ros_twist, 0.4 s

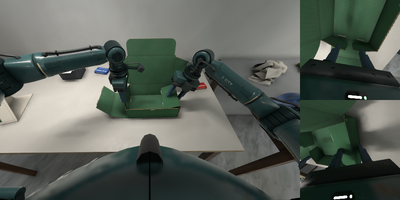R 488 -118 71, 0 37 -93, 2 -93 -37, 49. L 482 118 86, 2 0 -100, -100 -1 -2, 59. Base. Head 0 49. Camera 105 0 475, 66 0 -75, 0 -100 0

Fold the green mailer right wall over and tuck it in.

right_twist: {linear: {x: 0.004, y: 0.002, z: -0.032}, angular: {x: -0.61, y: -0.11, z: -0.01}}
right_gripper: {position: 0.045}
left_twist: {linear: {x: 0.000, y: 0.000, z: 0.000}, angular: {x: 0.00, y: 0.00, z: 0.00}}
left_gripper: {position: 0.060}
cmd_vel: {linear: {x: 0.000, y: 0.000}, angular: {z: 0.000}}
head: {pan: 0.00, tilt: 0.00}
